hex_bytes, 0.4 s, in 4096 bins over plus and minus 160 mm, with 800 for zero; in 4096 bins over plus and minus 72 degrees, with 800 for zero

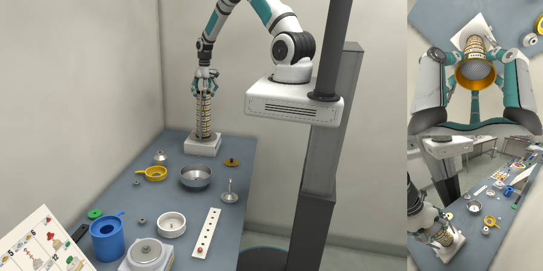R 6 418 1493, -1 100 0, -97 -1 24, 76, tips 0 -46 147, 44 -14 147, 28 37 147, -27 37 147, -43 -14 147. Base. Camera 749, 0 41 91, 100 -1 0

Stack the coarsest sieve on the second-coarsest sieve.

80280C7B480080080072C8007B28028547E080383684B8037CB84A8037A77E0803800800800
